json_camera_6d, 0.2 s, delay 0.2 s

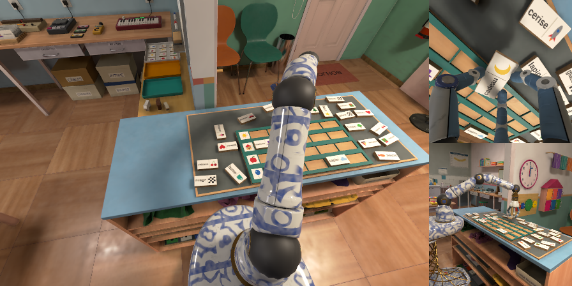R 329 -132 854, -1 62 79, 89 -36 29, 43, tips 0 -37 147, 21 16 145, -21 16 145. Base. Camera 663, 0 -62 -79
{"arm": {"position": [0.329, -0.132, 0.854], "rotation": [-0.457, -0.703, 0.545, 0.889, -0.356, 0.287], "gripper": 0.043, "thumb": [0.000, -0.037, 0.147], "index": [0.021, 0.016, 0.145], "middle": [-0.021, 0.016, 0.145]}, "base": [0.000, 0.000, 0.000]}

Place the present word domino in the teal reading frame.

{"arm": {"position": [0.346, -0.119, 0.844], "rotation": [0.114, -0.783, 0.612, 0.993, 0.093, -0.066], "gripper": 0.028, "thumb": [0.000, -0.023, 0.143], "index": [0.016, 0.010, 0.142], "middle": [-0.015, 0.009, 0.142]}, "base": [0.000, 0.000, 0.000]}
